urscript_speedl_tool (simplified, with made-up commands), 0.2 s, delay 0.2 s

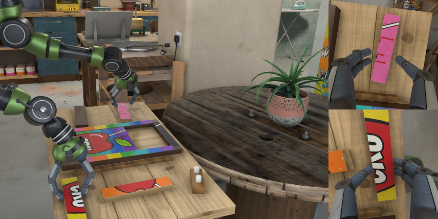R -234 557 811, 5 96 -28, -95 -3 -31, 42, tips 0 -30 146, 12 29 147, -12 29 147. L -160 512 1416, -17 92 35, 93 3 37, 53, tips 0 36 146, 12 -34 147, -12 -34 147. Base. Camera 1356, 1 36 93, 100 -3 0

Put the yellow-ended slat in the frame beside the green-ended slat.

right: speedl(in_tool([0.001, -0.001, -0.002, 0.00, 0.00, 0.00]), a=5)
right: rq_move(207)
right: set_thumb([0.000, 0.125, -0.058])
right: set_index([0.000, -0.080, -0.034])
right: set_middle([0.000, -0.095, -0.035])
left: speedl(in_tool([0.000, 0.000, 0.000, 0.00, 0.00, 0.00]), a=5)
left: rq_move(149)
left: set_thumb([0.000, 0.000, 0.000])
left: set_index([0.000, 0.000, 0.000])
left: set_middle([0.000, 0.000, 0.000])
set_base([0.000, 0.000, 0.00])
